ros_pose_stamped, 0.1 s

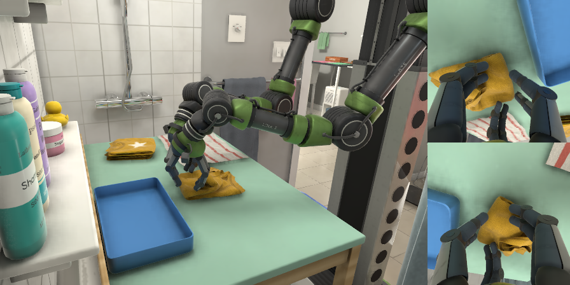R 619 -96 846, 1 7 -100, -92 -40 -4, 35, tips 0 -27 145, 12 26 147, -12 25 147. L 632 -11 845, -1 -7 -100, 85 -53 3, 36, tips 0 27 145, 12 -26 147, -12 -26 146. Base. Camera 895 693 1238, -41 -85 -34, -91 42 3
right_pose: {position: {x: 0.6189, y: -0.0956, z: 0.8462}, orientation: {x: -0.836, y: 0.547, z: 0.015, w: 0.033}}
right_gripper: {position: 0.0355}
right_thumb: {thumb_x: 0.0000, thumb_y: -0.0269, thumb_z: 0.1454}
right_index: {index_x: 0.0115, index_y: 0.0258, index_z: 0.1466}
right_middle: {middle_x: -0.0115, middle_y: 0.0255, middle_z: 0.1466}
left_pose: {position: {x: 0.6323, y: -0.0106, z: 0.8454}, orientation: {x: 0.875, y: 0.484, z: -0.023, w: 0.027}}
left_gripper: {position: 0.0355}
left_thumb: {thumb_x: 0.0000, thumb_y: 0.0270, thumb_z: 0.1453}
left_index: {index_x: 0.0115, index_y: -0.0257, index_z: 0.1467}
left_middle: {middle_x: -0.0115, middle_y: -0.0256, middle_z: 0.1465}
base: {forward: 0.0000, left: 0.0000, turn_left: 0.000}

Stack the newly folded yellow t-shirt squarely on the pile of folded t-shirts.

right_pose: {position: {x: 0.6190, y: -0.0964, z: 0.8294}, orientation: {x: -0.834, y: 0.551, z: 0.016, w: 0.033}}
right_gripper: {position: 0.0351}
right_thumb: {thumb_x: 0.0000, thumb_y: -0.0265, thumb_z: 0.1454}
right_index: {index_x: 0.0115, index_y: 0.0254, index_z: 0.1468}
right_middle: {middle_x: -0.0115, middle_y: 0.0262, middle_z: 0.1469}
left_pose: {position: {x: 0.6335, y: -0.0095, z: 0.8296}, orientation: {x: 0.875, y: 0.482, z: -0.022, w: 0.029}}
left_gripper: {position: 0.0360}
left_thumb: {thumb_x: 0.0000, thumb_y: 0.0273, thumb_z: 0.1453}
left_index: {index_x: 0.0115, index_y: -0.0261, index_z: 0.1465}
left_middle: {middle_x: -0.0115, middle_y: -0.0261, middle_z: 0.1464}
base: {forward: -0.0002, left: 0.0000, turn_left: 0.000}
